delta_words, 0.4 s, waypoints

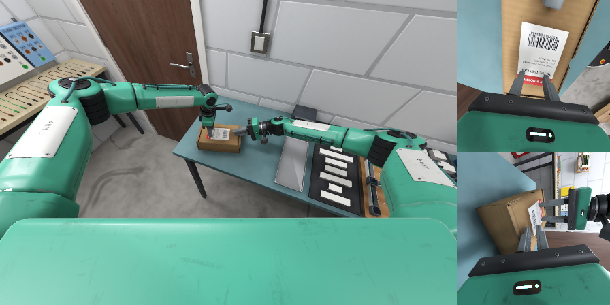R 35 580 510, -93 34 11, -34 -94 4, 12. L -89 587 525, 0 100 0, -11 0 -99, 39. Base. Head 0 56. Camera 670, 0 83 56, 100 0 0

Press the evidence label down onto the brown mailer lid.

R right 11 down 13 near 2 tipaway 0 close 12 L right 10 down 4 near 1 tipaway 0 open 1 B500500500 E500500
